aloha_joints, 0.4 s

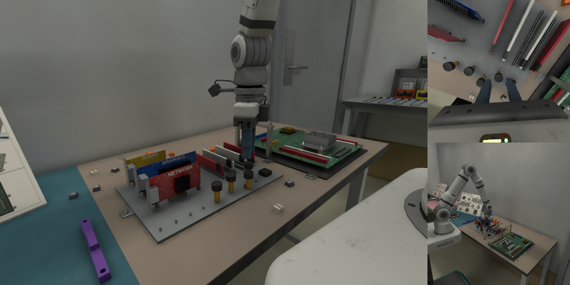R joints 8 29 128 0 23 -45, 461 -60 78, 0 0 -100, 60 -80 0, 32. Torso joints 514. Base. Camera 83 274 268, 81 -50 -32, -54 -84 -3
[0.148, 0.511, 2.237, 0.001, 0.393, -0.794, 0.29, 0.514, 0.000, 0.000, 0.000]

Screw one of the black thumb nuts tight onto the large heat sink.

[0.148, 0.544, 2.236, 0.001, 0.362, -0.794, 0.29, 0.514, 0.000, 0.000, 0.000]
